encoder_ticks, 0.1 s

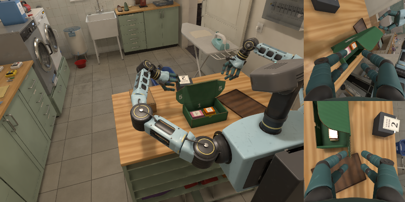R joints 110 42 -94 74 -66 81 -143, 588 -178 1119, 19 37 -91, 98 -8 17, 31, tips 19 -24 131, 19 23 131, -19 24 131, -19 -24 131. L joints 103 47 -90 67 -40 83 -91, 562 167 1145, 0 -76 -65, -42 -59 69, 32, tips 18 24 131, 19 -24 131, -19 -24 131, -19 24 131. Torso joints 683. Base. Camera -305 473 1756, 78 -14 -62, -24 -97 -8
3301,2524,979,2893,1293,2974,416,31,19,-24,131,19,23,131,-19,24,131,-19,-24,131,3225,2578,1027,2814,1598,2991,1013,32,18,24,131,19,-24,131,-19,-24,131,-19,24,131,683,0,0,2048

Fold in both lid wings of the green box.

3301,2525,979,2893,1293,2974,416,31,19,-24,132,19,24,131,-19,24,131,-19,-24,131,3254,2505,1023,2758,1481,3060,790,32,18,24,131,19,-23,131,-19,-23,130,-19,24,131,683,0,0,2048
